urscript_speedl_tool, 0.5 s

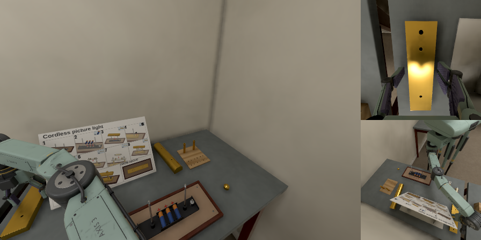R -606 485 316, 0 100 0, 88 0 47, 75. Base. Camera 517, 0 41 91, 100 0 0

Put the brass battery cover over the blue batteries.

speedl(in_tool([-0.001, 0.000, 0.011, 0.00, 0.00, 0.00]), a=5)
rq_move(150)
set_base([0.000, 0.000, 0.000])
